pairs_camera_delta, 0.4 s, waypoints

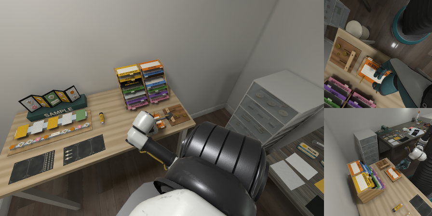R -57 70 755, -15 -37 92, 24 88 40, 13, tips 15 33 124, 23 60 125, 7 61 125, -10 41 63, -21 40 56. Base. Head -55 48. Camera 710, 0 -67 -74

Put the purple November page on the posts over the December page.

position x=-87 y=-108 z=+94 rotation rx=-5.2 ry=-5.4 rz=+6.1 grip=-1 thumb thumb_x=+0 thumb_y=+0 thumb_z=-1 index index_x=+0 index_y=+0 index_z=+0 middle middle_x=+0 middle_y=+0 middle_z=+0 ring ring_x=+0 ring_y=-1 ring_z=+3 little little_x=+1 little_y=+0 little_z=+4 | base forward=+0 left=+0 turn_left=+0.0
